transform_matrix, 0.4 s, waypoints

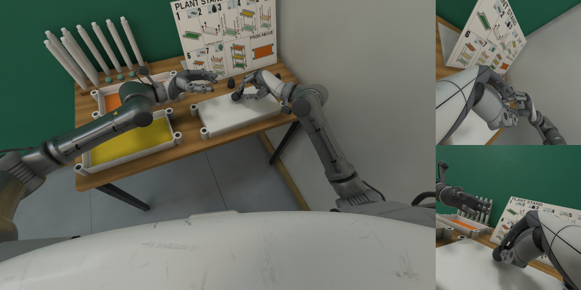R 596 -145 92, 26 63 -73, 74 36 57, 6, tips 16 38 134, 26 60 136, 7 59 134, -11 47 60. L 567 -30 172, -26 -97 0, -93 25 26, 45, tips 14 -20 134, 25 -81 135, 6 -81 135, -11 -44 71. Base. Head -6 61. Camera 119 -7 589, 48 -5 -88, -10 -100 0
right matrix: -0.622 0.739 0.260 0.596 0.689 0.358 0.631 -0.145 0.373 0.571 -0.731 0.092; gripper: 0.006; thumb: 0.016 0.038 0.134; index: 0.026 0.060 0.136; middle: 0.007 0.059 0.134; ring: -0.011 0.047 0.060
left matrix: 0.251 -0.932 -0.260 0.567 -0.069 0.251 -0.965 -0.030 0.966 0.260 -0.002 0.172; gripper: 0.045; thumb: 0.014 -0.020 0.134; index: 0.025 -0.081 0.135; middle: 0.006 -0.081 0.135; ring: -0.011 -0.044 0.071
base: 0.000 0.000 0.000
head: -0.099 1.070

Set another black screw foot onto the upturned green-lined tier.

right matrix: -0.585 0.752 0.304 0.562 0.533 0.075 0.843 -0.156 0.611 0.655 -0.445 0.115; gripper: 0.000; thumb: 0.016 0.055 0.128; index: 0.023 0.049 0.131; middle: 0.006 0.053 0.132; ring: -0.011 0.046 0.060
left matrix: 0.251 -0.932 -0.260 0.567 -0.068 0.251 -0.966 -0.030 0.966 0.260 -0.001 0.172
